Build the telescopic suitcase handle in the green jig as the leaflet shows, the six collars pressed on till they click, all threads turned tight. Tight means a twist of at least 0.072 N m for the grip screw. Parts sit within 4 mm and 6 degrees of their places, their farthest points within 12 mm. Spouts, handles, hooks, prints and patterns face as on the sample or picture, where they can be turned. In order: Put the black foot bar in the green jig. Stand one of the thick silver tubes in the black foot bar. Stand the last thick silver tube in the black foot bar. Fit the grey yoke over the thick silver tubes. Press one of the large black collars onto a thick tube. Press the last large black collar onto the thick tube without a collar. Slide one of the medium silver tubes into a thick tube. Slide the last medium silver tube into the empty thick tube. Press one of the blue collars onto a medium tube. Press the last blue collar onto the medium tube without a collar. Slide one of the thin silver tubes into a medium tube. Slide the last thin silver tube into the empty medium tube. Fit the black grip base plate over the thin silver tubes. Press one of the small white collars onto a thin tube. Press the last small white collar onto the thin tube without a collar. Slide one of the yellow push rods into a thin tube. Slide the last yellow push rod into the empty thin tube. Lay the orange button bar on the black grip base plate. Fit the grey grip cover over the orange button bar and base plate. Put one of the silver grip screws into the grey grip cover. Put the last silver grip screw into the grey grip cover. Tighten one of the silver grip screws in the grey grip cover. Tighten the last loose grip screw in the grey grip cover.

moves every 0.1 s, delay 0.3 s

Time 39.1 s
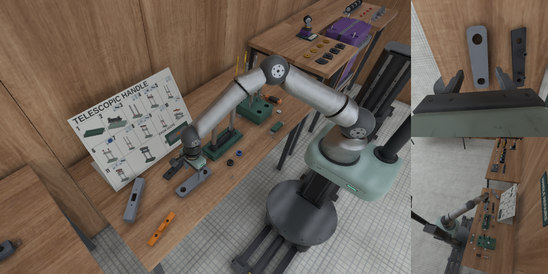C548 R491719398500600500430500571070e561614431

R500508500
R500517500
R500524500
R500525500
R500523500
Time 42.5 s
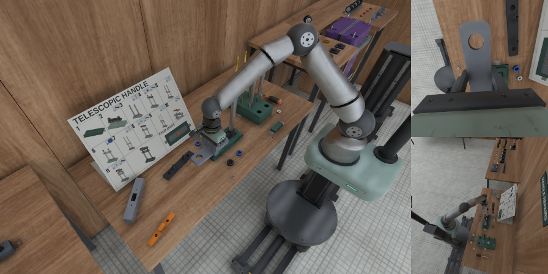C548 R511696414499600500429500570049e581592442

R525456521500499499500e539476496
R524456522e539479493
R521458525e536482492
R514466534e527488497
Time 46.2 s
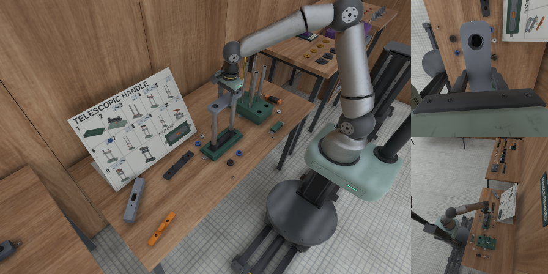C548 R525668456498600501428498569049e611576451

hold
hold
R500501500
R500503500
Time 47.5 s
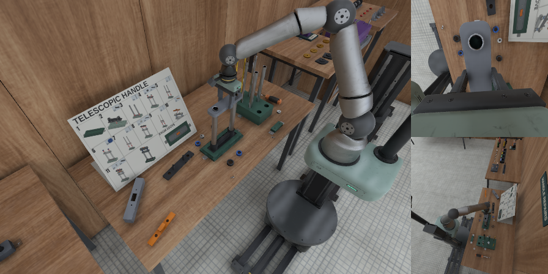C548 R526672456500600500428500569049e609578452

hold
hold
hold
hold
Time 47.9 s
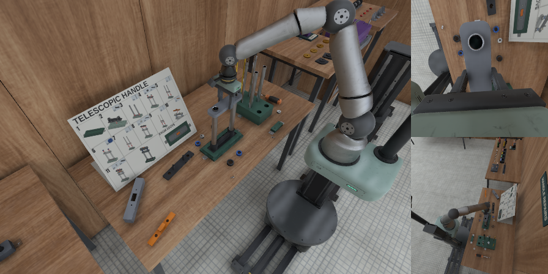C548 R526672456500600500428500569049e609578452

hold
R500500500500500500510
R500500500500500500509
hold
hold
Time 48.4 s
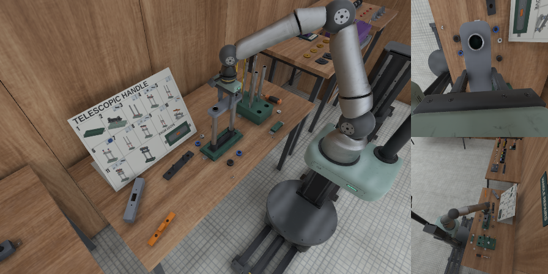C548 R526672456500600500428500569050e609578452

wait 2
R500499500
R500495500e500495500
R500488500e499488500
R500482501e500482500
R500477500e501479499
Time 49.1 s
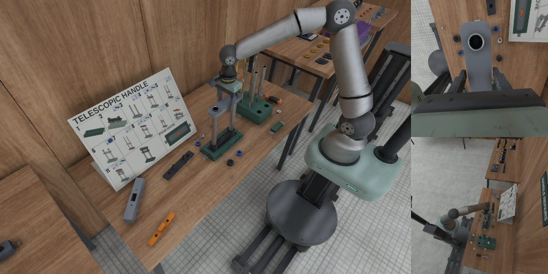C548 R526671456500600500428500569058e609577452

R500475500e501478499
R500476500e501478499
R500479500e500479500
R500480500e499480500
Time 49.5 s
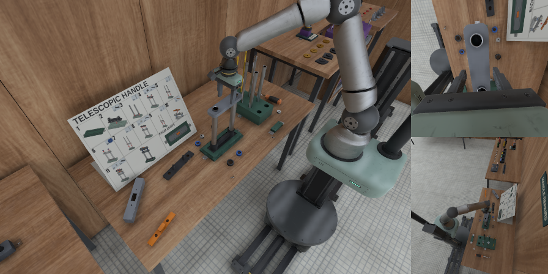C548 R526663456500600500428500569058e609571452

R500481500e499480500
R500481500e499480500
R500480500e500480500
R500480500e500480500
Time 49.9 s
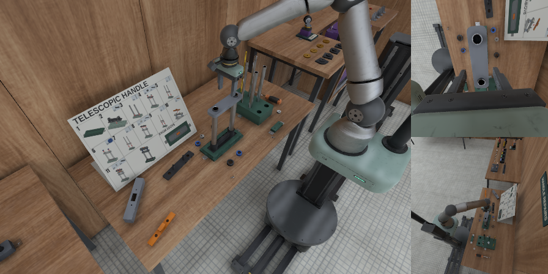C548 R526654456500600500428500569058e609561452

R500480500e500480500
R500481500e500480501
R500483500e499481502
R500488500e498484502
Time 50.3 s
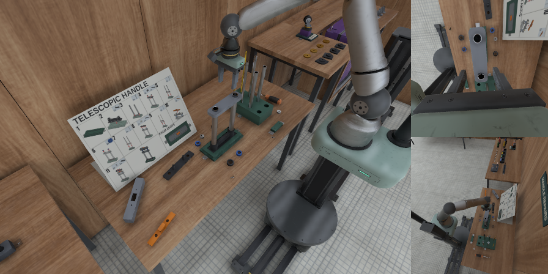C548 R526644456500600500428500569058e609550452

hold
hold
hold
hold
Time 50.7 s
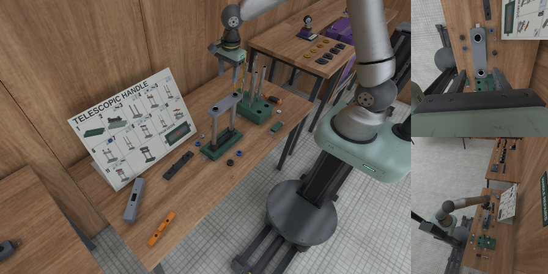C548 R526638456500600500428500569058e609544452

hold
R504508496501500499496
R509518491
R513529485501500499500
R517537482502500498500
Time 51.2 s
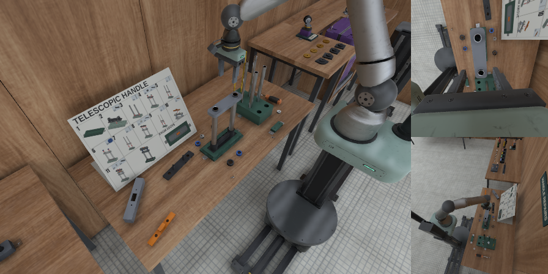C548 R526639456500600500428500569058e609544452

R519541480502500498500
R520542479502500498500
R521542479502500498500e484507498
R520542479502500498500e481509498
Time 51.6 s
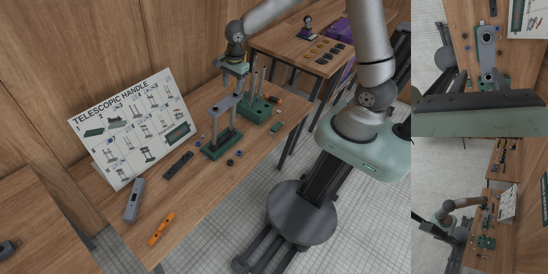C548 R531651450502600502428500569054e607544451

R520542479502500498500e478511496
R519542478503500498500e474513493
R516543479503500497500e470517490
R511545481502500497500e465521488
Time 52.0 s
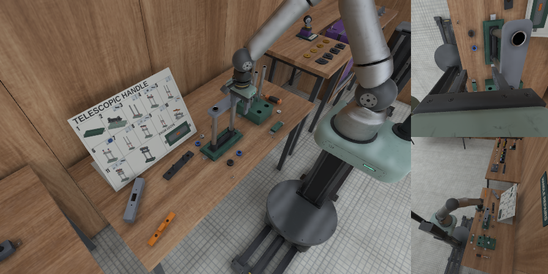C548 R540669441505600505428500569054e600547450

R503546483502500498500e461527488
R495547486503500498500e459533487
R486546489503500498500
R479545492502500498500
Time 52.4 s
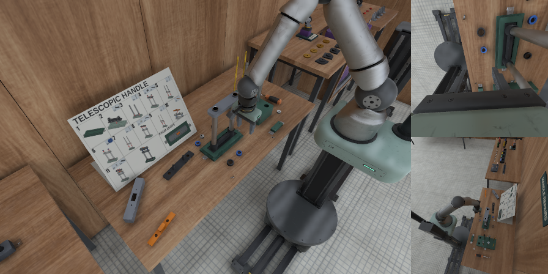C548 R547689432509599509428500569054e587554446

R476542494502500498500
R477539495502500498500
R485532496
R493524499
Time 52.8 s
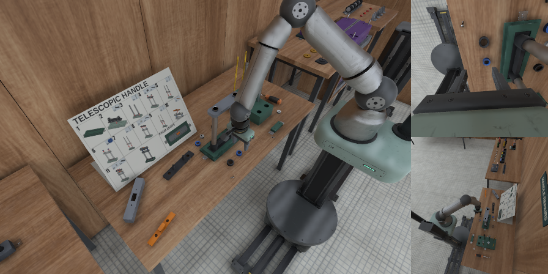C548 R542709427513598513428500569054e569571440

R497512500
hold
hold
hold
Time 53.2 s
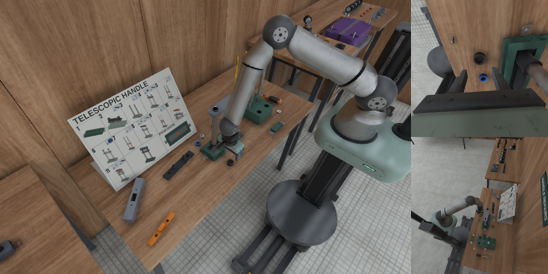C548 R535724425515598515428501569054e560585437

hold
R501508500e497507501
R501516500e494513500
R500519500e493516498
R500518500e493517497
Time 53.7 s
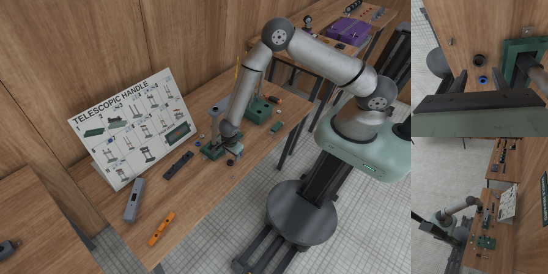C548 R534725425514598515428500569054e560586437

R500517500e494514497
R500513500e495512496
R500507499e498506498
R500502500e499503499
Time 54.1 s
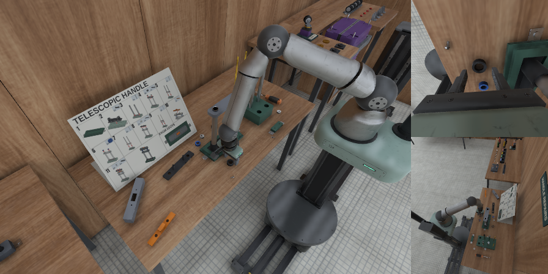C548 R535732425515598515428500569054e557592437

hold
R500500500
R500500500501500500460
R500500500501500500460
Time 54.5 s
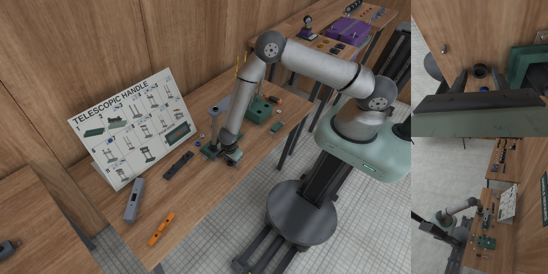C548 R535736425514598515428500569054e556595436

R500500500500500500460
R500500500499500500490
R500500500500500500490
R500500500500500500490
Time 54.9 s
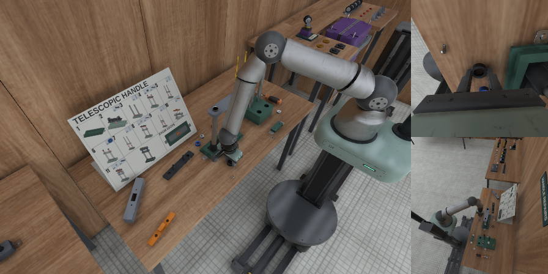C548 R535736425514598516428500569033e556595435

hold
hold
hold
hold
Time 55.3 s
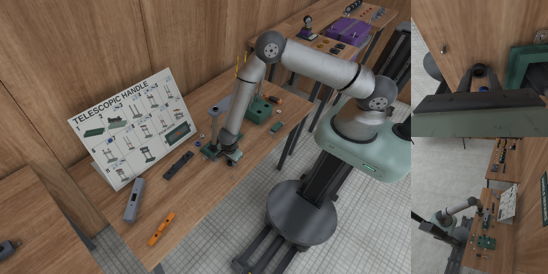C548 R535736425514598515428500569032e556595436

R499488499
R495476498
R483467495500502500500
R472464491500503500500e508485507
R465462489500503500500
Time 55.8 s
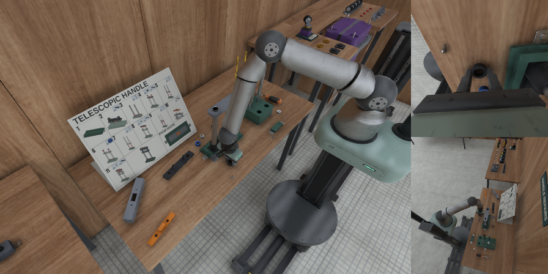C548 R535734425514598515428500569032e556593436

R463461489500504500500
R462462487500504500500
R462462487500504500500
R463462488500504500500
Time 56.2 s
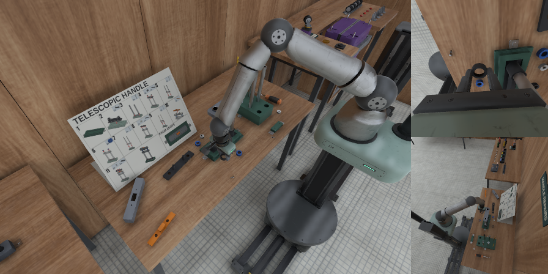C548 R522716421515598514431500572032e560585437

R464461490500504500500
R469457496500504500500e500497496
R476454503500504500500e504492501
R488453515500505500500e510483506
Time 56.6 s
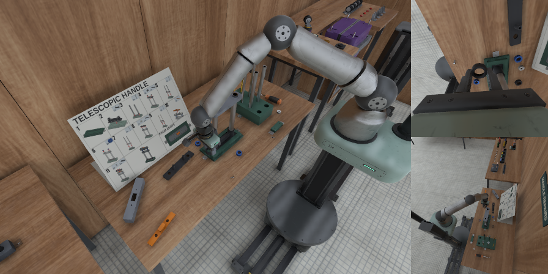C548 R507701416516598513435500576032e560583435

R500454524500505500500e516476511
R511458532500505500500e522472517
R519463535500504500500
R521466536500504500500
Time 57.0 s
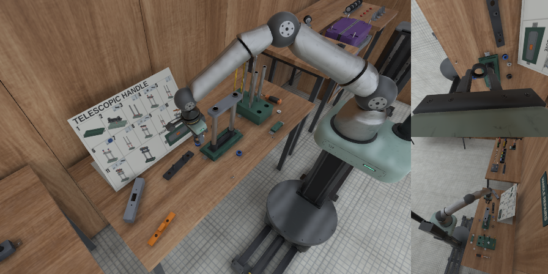C548 R497679419517598512441500581032e564576436

R521470534500504499500
R516482526
R510494517500501500500
R505499508501501500500
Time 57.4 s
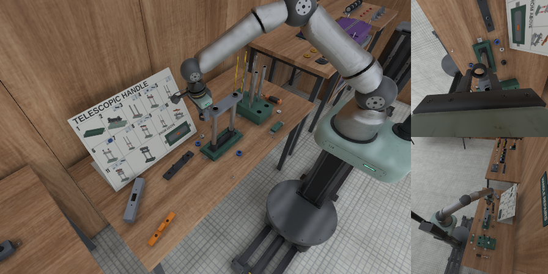C548 R505663434517598511447500585032e576564443

hold
hold
R499501500
hold
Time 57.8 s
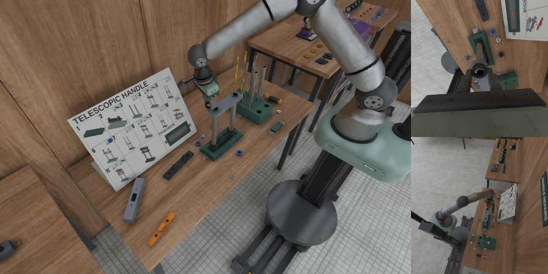C548 R509659441518598511448500586032e579561445

hold
R506503503
R512507507
R515508509
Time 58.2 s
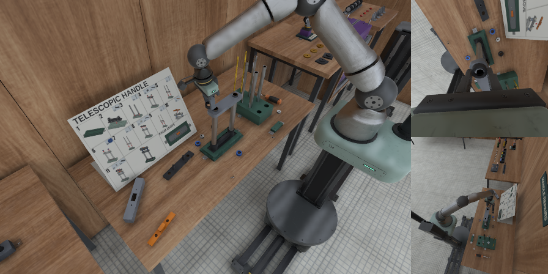C548 R509660441518598511448500586032e578561445

R514509508e507498509
R509509505e503501508
R503509503e499503503
R501509500
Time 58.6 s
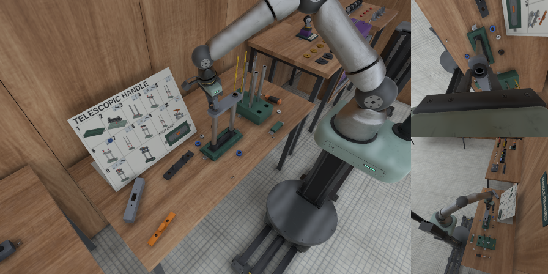C548 R513662443517598511448499586032e581560446

R501507500
R500504500
hold
hold
